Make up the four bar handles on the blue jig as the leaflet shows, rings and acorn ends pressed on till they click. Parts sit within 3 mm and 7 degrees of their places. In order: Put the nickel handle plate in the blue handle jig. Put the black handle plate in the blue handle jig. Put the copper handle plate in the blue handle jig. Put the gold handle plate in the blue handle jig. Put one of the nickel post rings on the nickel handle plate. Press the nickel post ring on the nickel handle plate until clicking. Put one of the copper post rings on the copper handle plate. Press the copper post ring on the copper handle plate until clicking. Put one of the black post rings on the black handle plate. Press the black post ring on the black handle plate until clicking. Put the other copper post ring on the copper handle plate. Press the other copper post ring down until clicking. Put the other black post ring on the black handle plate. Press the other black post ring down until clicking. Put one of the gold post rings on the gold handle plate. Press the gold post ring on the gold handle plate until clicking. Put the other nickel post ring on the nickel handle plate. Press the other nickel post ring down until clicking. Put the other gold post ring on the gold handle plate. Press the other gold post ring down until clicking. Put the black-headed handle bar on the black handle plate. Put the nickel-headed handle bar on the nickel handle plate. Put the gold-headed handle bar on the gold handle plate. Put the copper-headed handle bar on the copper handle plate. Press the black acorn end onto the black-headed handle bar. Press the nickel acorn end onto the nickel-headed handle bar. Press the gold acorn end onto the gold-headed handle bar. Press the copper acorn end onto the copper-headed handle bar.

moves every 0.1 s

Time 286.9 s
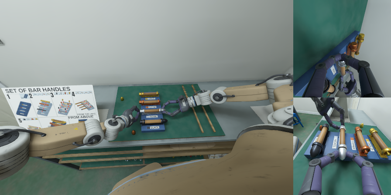C548 R527634343412548499495493600015t500485645i500516646e613558309 L487635340539555573497421561000t500503644i500494645e417564265 E474549

hold
R495498498t500517493i500474488 L504499497
R497498499t500502500i500497500 L498499497
R497498499t500498500i500501500 L496499498
R498498498500500501500t500496500i500503500 L495498498i500540470
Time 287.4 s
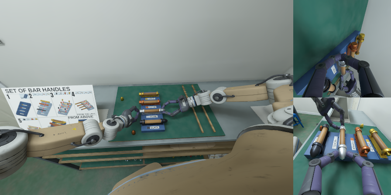C549 R527634343412547499495493600019t500483646i500518647e613558309 L486635340541555573497421562000t500503644i500494645e415564265 E474549

Rt500494500i500506500 L494498498t500481488i500531480
R500498499t500493500i500507499 L492497498t500498497i500510494
R503494499i500505500 L488487498500499500500t500511501i500494500
R505489499t500498500 L486473498499499500500t500511501i500491501
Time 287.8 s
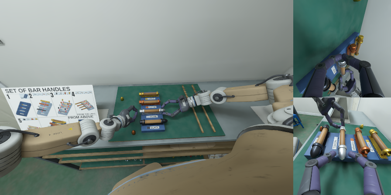C549 R527634343411546499495493600031t500476645i500524646e613558309 L484634340541555572497421562000t500506644i500494645e412563265 E474549

R503480499501500499500t500499501 L487458499498498499500t500508502
R499473500503499499500 L492448499498497499500e483463503
R495472501509497499500 L496440499498496499500e490459505
R491475503516495498500 L499435499497496499500e495455505
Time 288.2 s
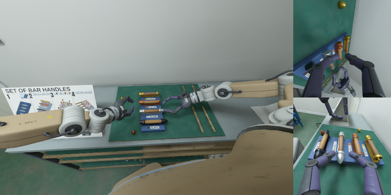C549 R527624344412548500494487599034t500474646i500525647e617553308 L479613340539556573493423563013t500515646i500485646e405549266 E474549

R482477506524493495500 L500434499497496499500
R473480509531491493500e493494510 L500435499497496499500
R463486513537488491500e485502516 L500434499497496499500
R456492516540486490500e476509522 L497436497497496499500
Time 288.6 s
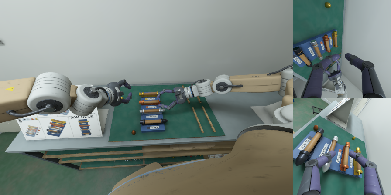C548 R517617348416553511478449583034t500474646i500525647e615550311 L479586340536558573488425566013t500515646i500485646e404530266 E474549

R453497517540485487500 L484445491497496499500
R453497518540485485500 L468457484497496499500
R452498518540484483500 L452474478497495499500
R453498517538484482500 L445490475497495499500
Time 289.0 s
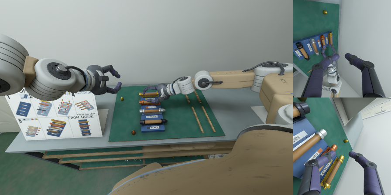C549 R498617356423559524451421537034t500474646i500525647e601555321 L468569334532560573483428567013t500515646i500485646e396518259 E474549

R452498518538483481500 L440497473497496499500
R453498518536483480500e445498524 L441499473497496499500e459501460
R452498518536482477500 L441499473497496499500
R453499518535482475500 L441499473497496499500
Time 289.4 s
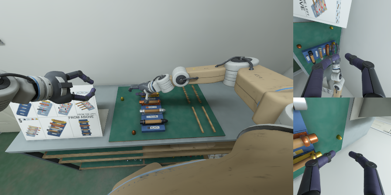C549 R479617365433563538427434480034t500474646i500525647e580555330 L444568324529562573477431568013t500515646i500485646e379519242 E474549

R454503517533482475500 L440500473497496499500
R459508515529483475500 L442500473497496499500
R468515512525484477500 L442499473497495499500
R479522507521487480500e453499495 L442499473497495499500
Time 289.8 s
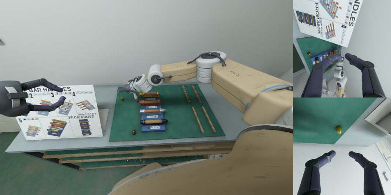C548 R462620372444566550422478441034t500474646i500525647e555553333 L420569313525564572472434569013t500515646i500485646e368523220 E474549

R489525504515491486500e465505493 L443499474497496500500e490507452
R494524502509495491500 L447499476498496500500e494506458
R497525501504497495500 L454498479498497499500
R498522500 L463499483498498499500
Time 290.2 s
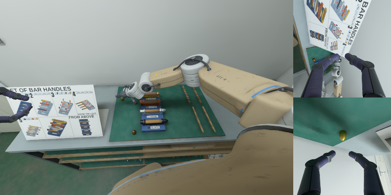C548 R458631374449566555427500432034t500474646i500525647e544555330 L397568303522566572467436569013t500515646i500485646e365527201 E474549

R500514500 L478499490
L494498496
hold
hold
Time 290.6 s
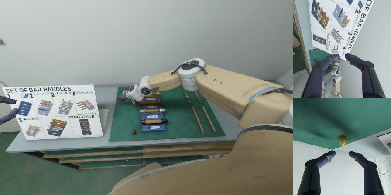C548 R458635374449566555427500431034t500474646i500525647e543558329 L391568301522567571466437570013t500515646i500485646e365528197 E474549

hold
hold
R502499499 L502499500
R503499499
L503498500
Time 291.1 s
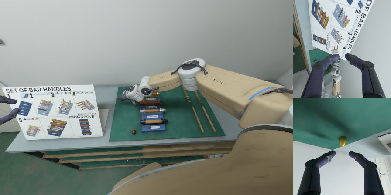C548 R458635374449566555427500431034t500474646i500525647e543558329 L391569301522567571466437570013t500515646i500485646e365528198 E474549

hold
hold
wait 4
R501502499
R500506499
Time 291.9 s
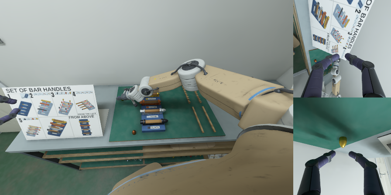C548 R458636374449566555427500431034t500474646i500525647e543558329 L391568301522567571466437570013t500515646i500485646e365527198 E474549

R500511499
R501513499
R502514499
R501511499t500506500i500495500
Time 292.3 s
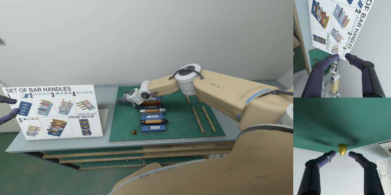C548 R458642374449566555427500431034t500475646i500525647e541562327 L391568301522567571466437570013t500515646i500485646e365527198 E474549

R501508499
R502504500t500506500i500495500
Rt500506500i500495500
Rt500506500i500495500
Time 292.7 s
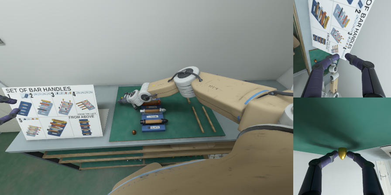C548 R458644374449566555427500431020t500482647i500519647e541564326 L391568301522567571466437570013t500515646i500485646e365527198 E474549

Rt500500499i500495500
Rt500512495i500483494
Rt500523488i500468483
Rt500532482i500458472
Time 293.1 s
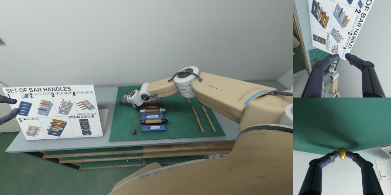C548 R458644374449566555427500431016t500484645i500517646e541564326 L391568301522567571466437570013t500515646i500485646e365527198 E474549

hold
R501495499
R502490499
R503480498
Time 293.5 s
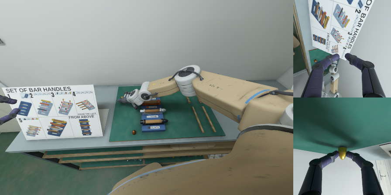C548 R458641374449566555427500431015t500485645i500517646e541563327 L391568301522567571466437570013t500515646i500485646e365527198 E474549

R506472495
R516467488
R527466482e531476514
R530471479e531479511
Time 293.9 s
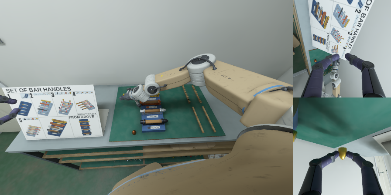C548 R466629369449566555427500432015t500485645i500517646e551555332 L391568301522567571466437570013t500515646i500485646e365527198 E474549

R527478481e526484507
R517486488e515492503
hold
hold
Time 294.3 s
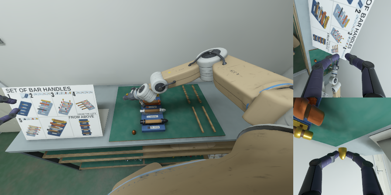C548 R471624365449566555427500432015t500485645i500517646e558550334 L391568301522567571466437570013t500515646i500485646e364527198 E474549

hold
B500499498
B497491489
B492478472
